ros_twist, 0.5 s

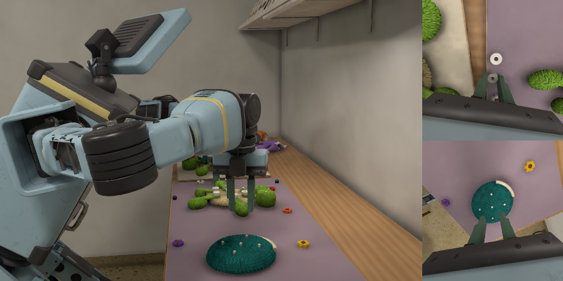R 471 -310 138, 0 0 -100, 95 -30 0, 30. L 468 273 25, -1 0 -100, -21 -98 0, 22. Base. Camera 353 -1102 440, 7 98 -19, 100 -8 -3

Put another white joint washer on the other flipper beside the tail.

right_twist: {linear: {x: 0.000, y: 0.000, z: 0.000}, angular: {x: 0.00, y: 0.00, z: 0.00}}
right_gripper: {position: 0.030}
left_twist: {linear: {x: 0.000, y: 0.000, z: 0.032}, angular: {x: 0.00, y: 0.00, z: 0.00}}
left_gripper: {position: 0.000}
cmd_vel: {linear: {x: 0.000, y: 0.000}, angular: {z: 0.000}}
